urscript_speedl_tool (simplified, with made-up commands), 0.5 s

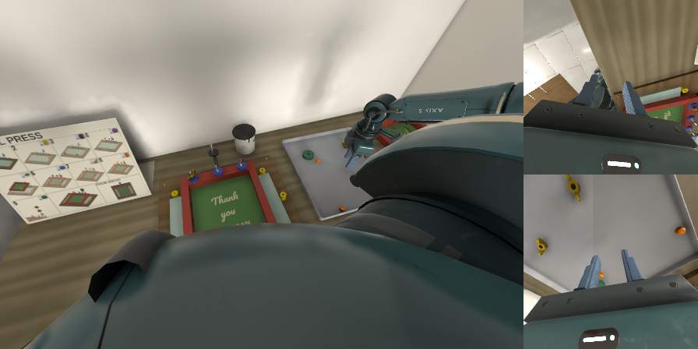R 316 474 421, 1 100 1, -21 1 -98, 38. L -449 329 -7, 0 100 -1, 24 1 97, 45. Base. Head -31 53. Camera 1365, 0 80 60, 100 0 0

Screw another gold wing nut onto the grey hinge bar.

right: speedl(in_tool([0.202, -0.057, 0.057, -0.01, 0.00, -0.71]), a=5)
right: rq_move(167)
left: speedl(in_tool([0.000, 0.000, 0.000, 0.00, 0.00, 0.00]), a=5)
left: rq_move(150)
set_base([0.000, 0.000, 0.000])
set_head([0.00, 0.00])
